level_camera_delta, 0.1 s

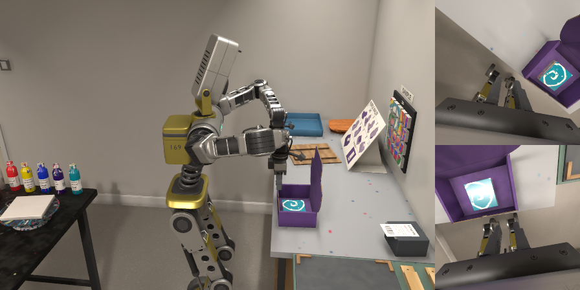R 223 784 1384, 0 100 0, -8 0 -100, 26. L 247 784 1648, 0 100 0, 30 0 -95, 26. Base. Camera 961, -1 40 92, 100 3 0

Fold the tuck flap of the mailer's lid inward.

R513496500 L511500501497505500500 B500500500
